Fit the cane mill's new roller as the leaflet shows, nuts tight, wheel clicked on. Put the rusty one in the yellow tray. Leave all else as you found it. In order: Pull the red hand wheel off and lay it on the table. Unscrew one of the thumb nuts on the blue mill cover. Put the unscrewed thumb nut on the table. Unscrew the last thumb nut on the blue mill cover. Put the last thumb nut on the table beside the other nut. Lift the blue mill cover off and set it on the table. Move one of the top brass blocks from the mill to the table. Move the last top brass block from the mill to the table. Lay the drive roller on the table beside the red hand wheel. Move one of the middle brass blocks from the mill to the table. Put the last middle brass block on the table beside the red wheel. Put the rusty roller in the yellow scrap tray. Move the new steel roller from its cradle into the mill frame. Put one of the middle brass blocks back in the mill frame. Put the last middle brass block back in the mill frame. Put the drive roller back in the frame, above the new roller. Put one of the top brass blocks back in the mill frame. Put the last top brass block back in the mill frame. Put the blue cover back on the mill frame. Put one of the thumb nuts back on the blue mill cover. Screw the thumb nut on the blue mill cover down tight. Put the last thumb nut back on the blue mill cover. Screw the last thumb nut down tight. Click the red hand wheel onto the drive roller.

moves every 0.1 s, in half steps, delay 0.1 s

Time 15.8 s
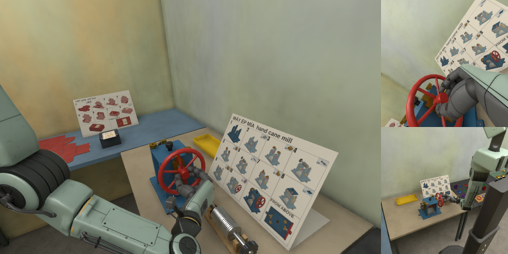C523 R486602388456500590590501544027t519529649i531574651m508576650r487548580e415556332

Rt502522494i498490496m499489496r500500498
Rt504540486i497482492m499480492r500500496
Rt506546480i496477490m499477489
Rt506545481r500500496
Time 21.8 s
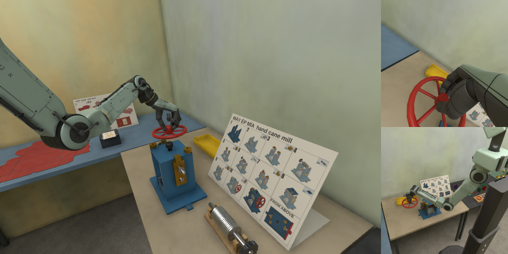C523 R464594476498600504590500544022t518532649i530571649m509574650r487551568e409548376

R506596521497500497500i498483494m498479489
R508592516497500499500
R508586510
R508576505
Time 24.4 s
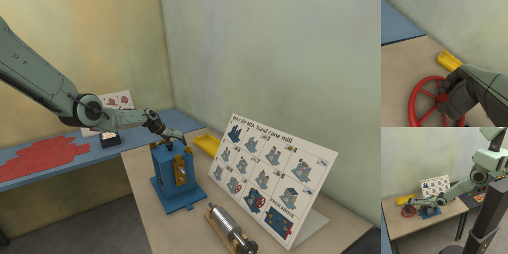C523 R467631482500600500590500544021t517532648i531570649m506574650r487551568e414538392

Rt500499500i500501500m499500500
Rm499501500
Ri500501500
Rt501500500i500501500m500501500
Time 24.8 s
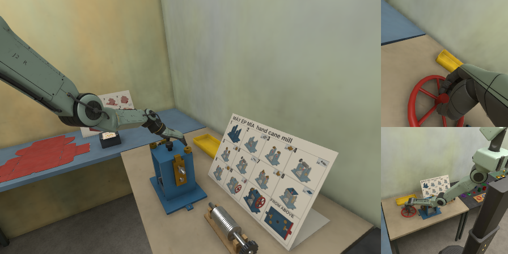C523 R467631482500600500590500543025t517530649i531571649m506576650r487551568e414538392

Rt501498500i500504500m500503500
R501496501t501495500i500511500m501508500r500499504
R501474501t502493499i500514500m502511499r500499506
R500456500t502495500i500512501r500499506
R500468497500498500500t501499500m501504500r500499506
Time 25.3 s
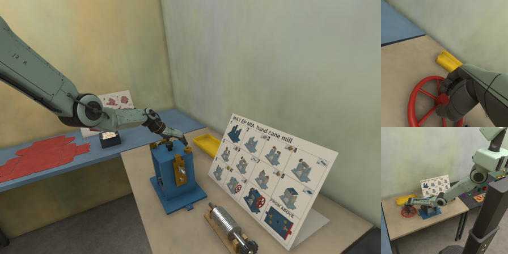C523 R467629483500600500590500543038t518525648i531581649m506584650r487550571e413539391

R500488497i500502500r500499506
Rr500499505
Rt500501500m501500500
hold
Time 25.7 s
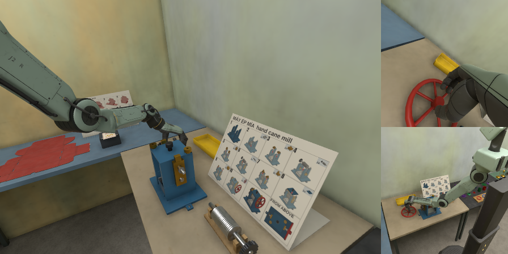C523 R467625482500600500590500544045t519524648i531587650m507588650r487549579e412541388

hold
R500500500
R500502500
hold
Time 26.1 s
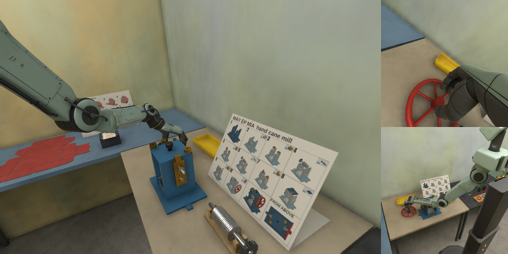C523 R467625482500600500590500544044t519524648i531587650m508588650r487549580e412541389

hold
hold
R500470497500494500500
R501440496500486500500t501508499i499497500m500496499r500500499
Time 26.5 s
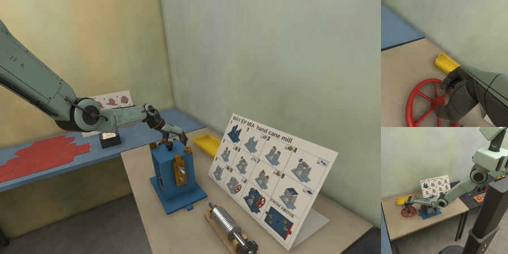C523 R467625482500600500590500544044t519524648i531587650m508588650r487549580e412541389

R503424489500482500500t500501500i500499500m500499500r500499500
R505420482500480500500t500505500i500498500m500498500
R510418473499476501500t499498500r500500501
R515420461499474501500t500505499i500497499m500497499r500500499
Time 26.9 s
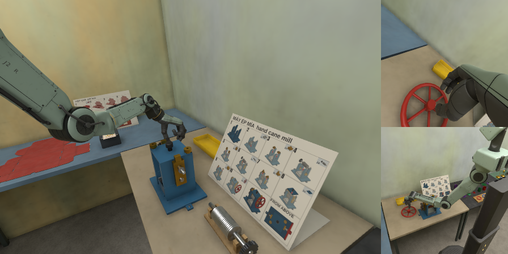C523 R467610480500600500584499555039t520528648i531585650m508586650r487548580e411546380

R516426445500474500500t500498500i500500501m500499500r500501500
R522438425499472501500i500501501
R528450408499472501500t500497501m500501501r500500501
R531460400499474501500
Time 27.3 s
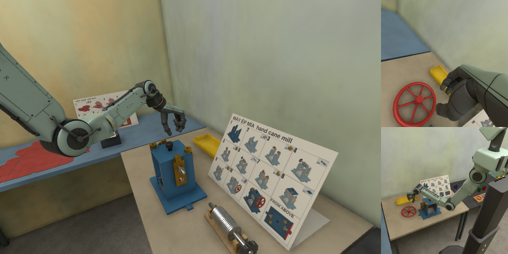C523 R471594468500600500571500571037t520528648i531585650m508584649r487549579e411551369

R531466397499474501500
R531468397499474501500
R531470397499474501500
R533468396499474501500
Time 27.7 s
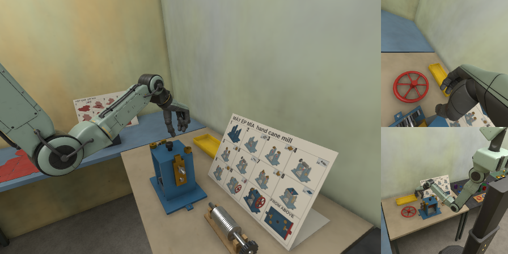C523 R478586446501600501555499583039t519527649i531585650m508585650r487548580e411554356

R533468396499476501500
R531472394499474501500
R530480401497474500500
R525498423497476500500
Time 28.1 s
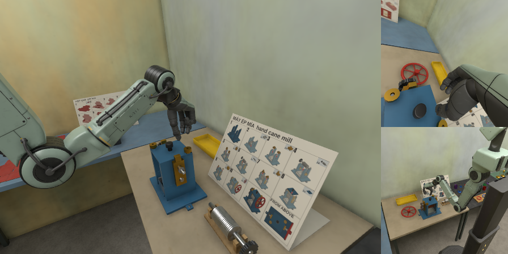C523 R484579423500600501538499593039t519527649i531585650m508585650r487548580e412556348

R518512449497482503500
R507512476497490503500
R503504494
hold
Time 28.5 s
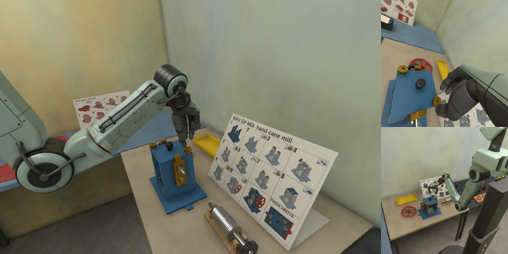C523 R488579411500600501525499597039t519527649i531585650m508585650r487548580e414555346

hold
R499520499
R499538499
R500544500
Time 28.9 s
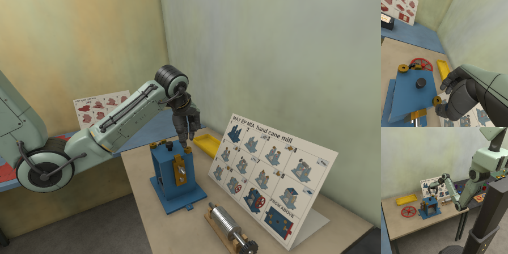C523 R488581411500600500525500597039t519527649i531585650m508585650r487548580e414555346

R500536500
R500522500
hold
hold
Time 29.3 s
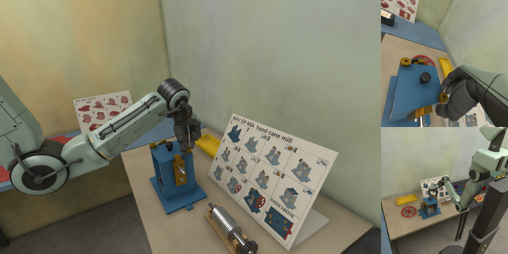C523 R488589411500600500525500597039t519527649i531585650m508585650r487548580e412556345

hold
R517500512
R532500522
R531502529
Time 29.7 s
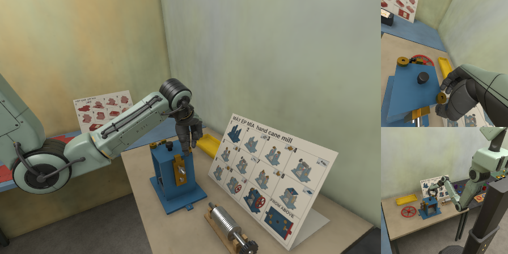C523 R490589413500600500525500597039t519527649i531585650m508585650r487548580e413556345

R519500531
R507498533
R495500532t502507499
R483500528t504508499
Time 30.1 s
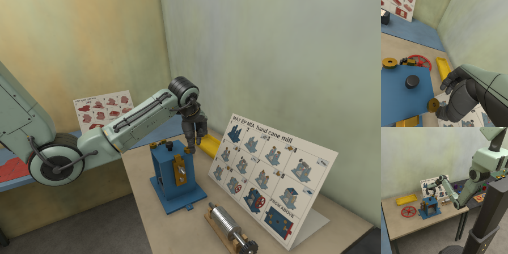C523 R494589419500600499524501597044t515522649i531585650m508585650r487548580e418554349

R473500521500500500500t508508500
R466500511t511507500
R463502499t513502501
R466504485t512495502
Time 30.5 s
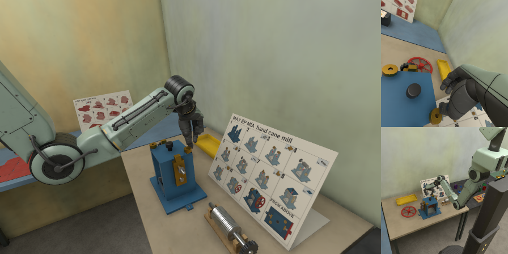C523 R490588423500600499524501597029t516537647i531585650m508585650r487548580e417554350

R475504474t508491502
R489502469t503489502
R502502470500500500500t499489501
R513500476t496492501
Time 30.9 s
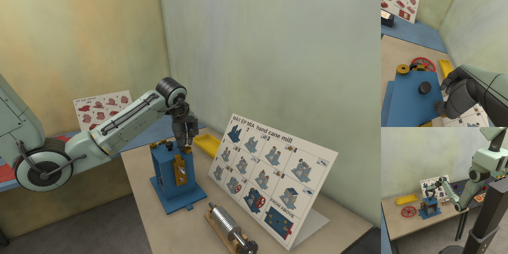C523 R486589418500600500524500597037t527529649i531585650m508585650r487548580e412556347

R521500482t495495500
R527500491t493497500
R530500502t492500500
R527500513t492503500
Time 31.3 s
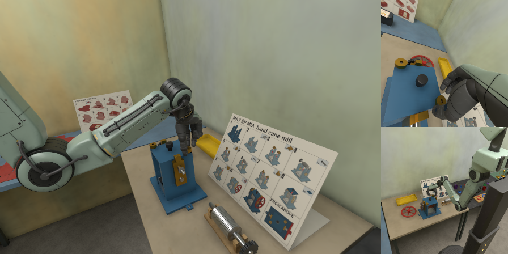C523 R490589415500600499524501597046t525520649i531585650m508585650r487548580e414555346

R521500522t493507499
R509498530t496509499
R497498531t499510499
R485498528t503510499
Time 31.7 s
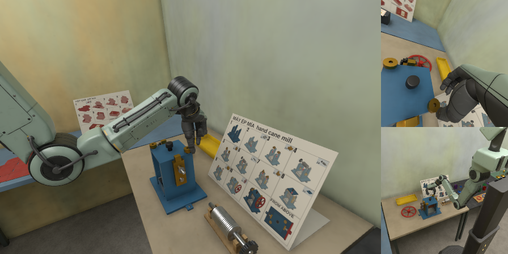C523 R494589419500600499524501597045t513521649i531585650m508585650r487548580e418554349

R476500521t506510499
R469500511t509507500
R463502499t512502501
R466502488t512496502
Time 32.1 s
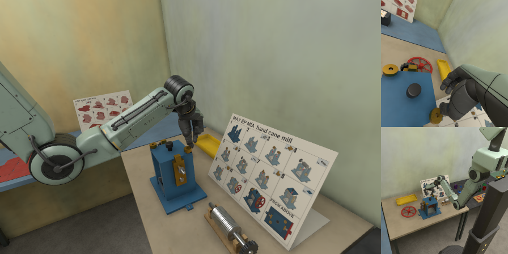C523 R490588422501600499524500597029t513537646i531585650m508585650r487548580e417554350

R473504476t510491502
R489504469t505488502
R502504467t501487502
R515502475t497488502
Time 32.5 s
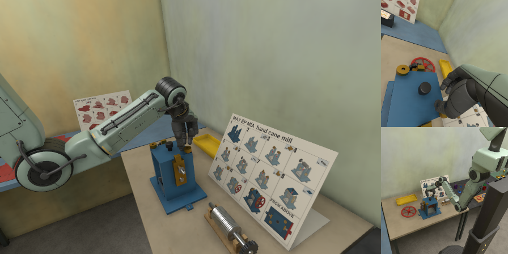C523 R486588418501600499524500597034t527533648i531585650m508585650r487548580e412556347

R523502481t494491501
R527500491t492495500
R530500502t491499500
R525498515t494502499
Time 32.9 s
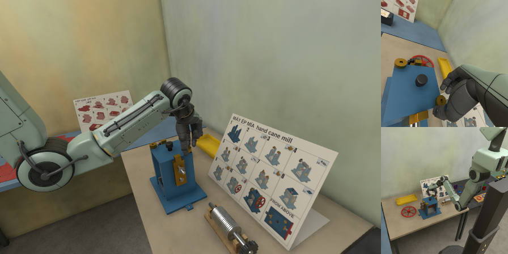C523 R490589415500600499524500597046t522520649i531585650m508585650r487548580e414555346

R518500521t495506499
R507500527t498507499
R497500528t501508499
R486498525t504509500
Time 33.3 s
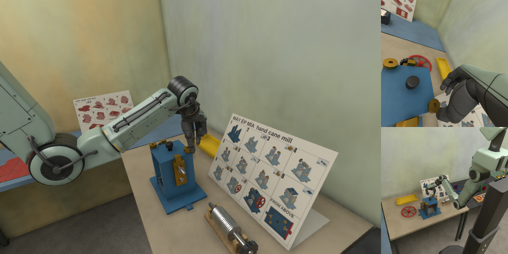C523 R494589419500600499524501597046t513520649i531585650m508585650r487548580e418554349

R476500521t507510500
R469500511t511508500
R463502499t513504501
R465504487t513497501
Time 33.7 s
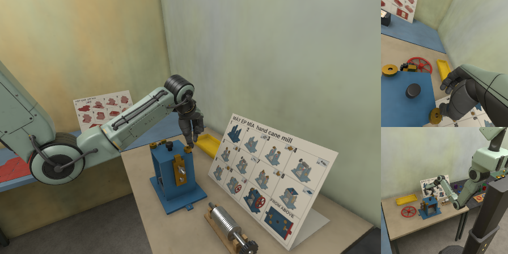C523 R490588423501600499523500597030t514536647i531585650m508585650r487548580e417554350

R472506474t510492502
R488504467t505490502
R502504467t500489502
R515502475t497491501
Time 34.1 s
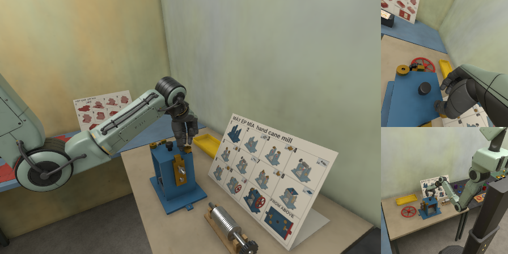C523 R486588418501600499524500597035t527531648i531585650m508585650r487548580e412556347

R521500482t495494501
R527500491t493496500
R530500499t491500500
R528500512t491503499
